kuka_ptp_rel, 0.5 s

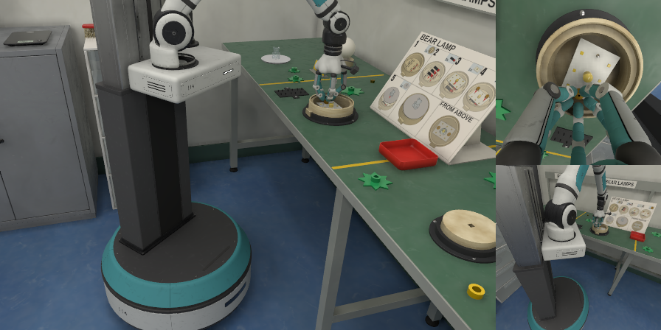R joints -46 31 107 0 42 -155, 421 371 854, 0 0 -100, -94 -35 0, 18, tips 0 -17 146, 16 -5 146, 10 14 147, -10 13 146, -16 -5 147. Torso joints 631. Base. Camera 971 -932 1387, -48 71 -51, 82 57 2

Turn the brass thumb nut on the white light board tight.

PTP_REL {A1 -0.01, A2 1.00, A3 -0.08, A4 0.02, A5 -0.81, A6 -6.08}
GRIP(18.0)
